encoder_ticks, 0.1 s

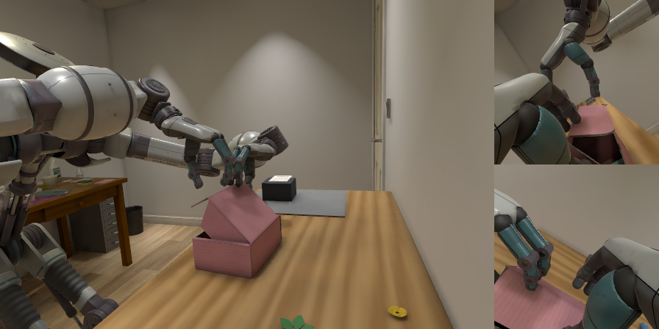R joints 131 41 -87 123 54 -91 86, 711 -62 204, 16 -2 -99, 98 -10 16, 61, tips 22 17 153, 30 99 155, 6 99 155. L joints 93 42 -53 90 134 -64 -65, 741 49 161, -5 -63 -78, 8 77 -63, 57, tips 22 -20 153, 30 -99 155, 6 -96 155. Torso joints 362. Base. Camera 1033 -727 351, -32 93 -16, 95 32 -6
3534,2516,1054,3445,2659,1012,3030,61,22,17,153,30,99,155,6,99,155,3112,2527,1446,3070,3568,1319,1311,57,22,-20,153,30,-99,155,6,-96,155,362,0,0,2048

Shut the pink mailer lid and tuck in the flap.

3529,2515,1054,3440,2661,1017,3028,57,22,20,153,30,96,155,6,96,154,3112,2527,1445,3070,3567,1319,1312,54,22,-21,153,30,-98,155,6,-95,155,362,0,0,2048
